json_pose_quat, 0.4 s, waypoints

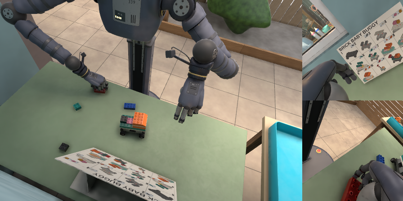R 227 -140 20, 0 0 -100, -21 98 0, 38, tips 15 11 125, 15 84 126, 7 44 72, -10 40 64, -21 39 57. L 447 329 334, 0 0 -100, -100 0 0, 44, tips 15 -17 124, 23 -76 125, 6 -76 125, -10 -40 66, -22 -39 60. Base. Camera 831 290 883, -58 -11 -81, -29 96 8
{"right": {"position": [0.227, -0.140, 0.020], "rotation": [0.001, 0.107, -0.994, -0.002], "gripper": 0.038, "thumb": [0.015, 0.011, 0.125], "index": [0.015, 0.084, 0.126], "middle": [0.007, 0.044, 0.072], "ring": [-0.010, 0.040, 0.064], "little": [-0.021, 0.039, 0.057]}, "left": {"position": [0.447, 0.329, 0.334], "rotation": [0.001, 0.708, -0.706, -0.001], "gripper": 0.044, "thumb": [0.015, -0.017, 0.124], "index": [0.023, -0.076, 0.125], "middle": [0.006, -0.076, 0.125], "ring": [-0.010, -0.040, 0.066], "little": [-0.022, -0.039, 0.060]}, "base": [0.000, 0.000, 0.000]}

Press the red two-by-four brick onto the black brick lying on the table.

{"right": {"position": [0.228, -0.140, 0.040], "rotation": [0.001, 0.103, -0.995, -0.002], "gripper": 0.023, "thumb": [0.016, 0.028, 0.123], "index": [0.016, 0.067, 0.124], "middle": [0.007, 0.044, 0.067], "ring": [-0.010, 0.040, 0.060], "little": [-0.021, 0.040, 0.055]}, "left": {"little": [-0.021, -0.039, 0.059]}}
